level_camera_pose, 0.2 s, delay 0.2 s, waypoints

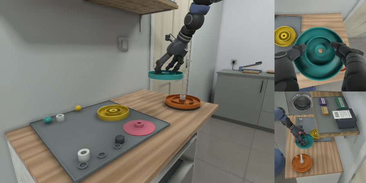R 141 110 800, -33 82 47, 77 -6 64, 87, tips 0 -58 177, 15 41 177, -15 62 178. Base. Camera 1167, 0 27 96, 100 0 0
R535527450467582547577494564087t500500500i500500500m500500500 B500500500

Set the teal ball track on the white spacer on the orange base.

R555526463473582551584494554073t500514499m500480499 B500501500
